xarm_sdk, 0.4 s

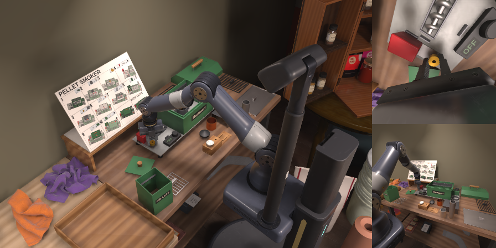R 604 169 64, 0 0 -100, -57 -82 0, 26. Base. Camera -396 919 1278, 53 -52 -66, -71 -71 -1
arm.set_servo_cartesian([604.3, 169.1, 63.6, 179.8, 0.0, -34.5])
arm.set_gripper_position(203)
base.move(0.0, 0.0, 0.0)

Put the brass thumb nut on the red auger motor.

arm.set_servo_cartesian([604.0, 169.3, 62.6, 180.1, 0.0, -83.8])
arm.set_gripper_position(4)
